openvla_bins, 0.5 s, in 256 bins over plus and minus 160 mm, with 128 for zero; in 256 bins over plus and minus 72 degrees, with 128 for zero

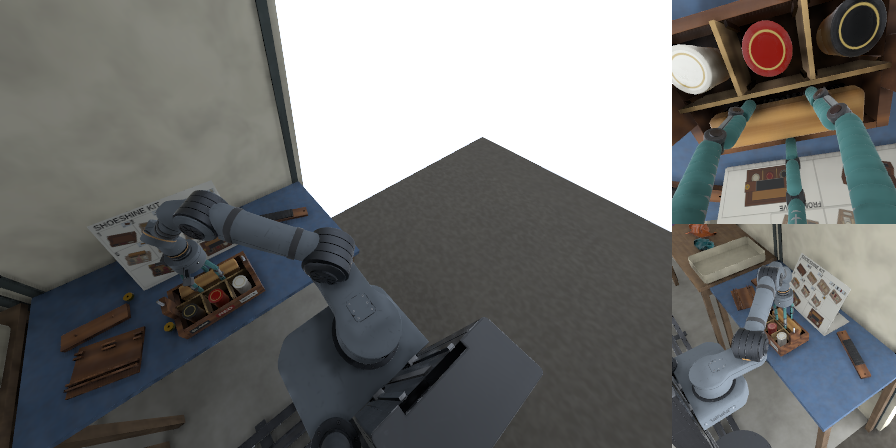R -482 209 854, 0 61 79, -40 72 -56, 79. Base. Camera 878, 0 -61 -79

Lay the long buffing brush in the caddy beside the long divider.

128 129 129 128 128 128 187 128 128 128
